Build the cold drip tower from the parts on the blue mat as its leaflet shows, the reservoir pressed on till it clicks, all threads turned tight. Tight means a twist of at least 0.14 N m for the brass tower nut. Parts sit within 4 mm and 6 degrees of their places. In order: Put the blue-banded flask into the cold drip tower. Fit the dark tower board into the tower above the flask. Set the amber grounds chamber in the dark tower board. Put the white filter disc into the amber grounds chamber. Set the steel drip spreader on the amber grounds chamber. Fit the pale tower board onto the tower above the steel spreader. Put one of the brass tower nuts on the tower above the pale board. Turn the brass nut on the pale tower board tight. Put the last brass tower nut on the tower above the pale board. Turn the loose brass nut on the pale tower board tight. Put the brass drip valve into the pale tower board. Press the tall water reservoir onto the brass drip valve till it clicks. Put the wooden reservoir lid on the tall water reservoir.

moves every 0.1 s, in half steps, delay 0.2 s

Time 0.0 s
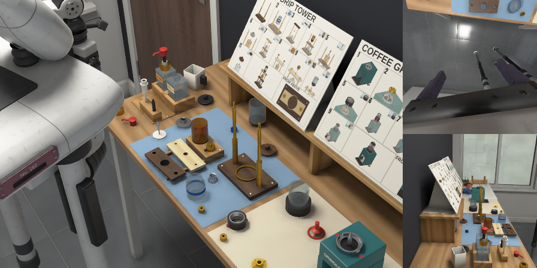C539 R406739610500600500577500437110e333708563

hold
R510508498
R526520493
R550538490500494500500
R571554489500490500497e524482537
R589568490500484500500e534486560
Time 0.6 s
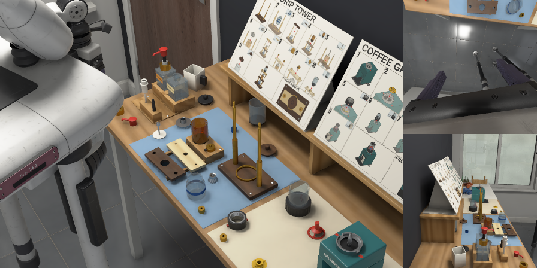C539 R409742609500600500578500437110e334708564

R599578488500478500491e543506587
R603582488500474500500e553516602
R603584488501472498489e566522604
R602584485501470498500e576516598
